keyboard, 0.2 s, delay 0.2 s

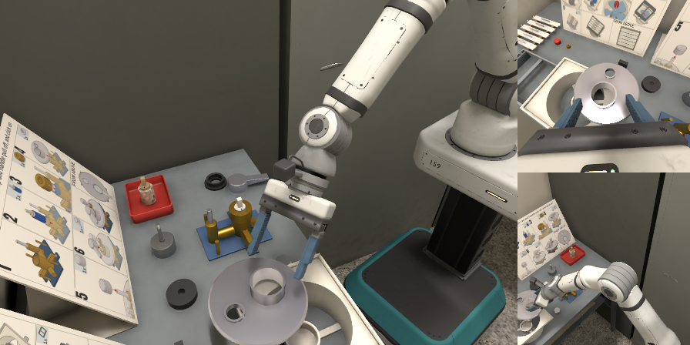R 16 492 382, -38 75 -55, -83 -1 56, 80. Base. Camera 633, -2 63 78, 100 3 0

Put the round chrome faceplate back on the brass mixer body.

> a9 f18 s14
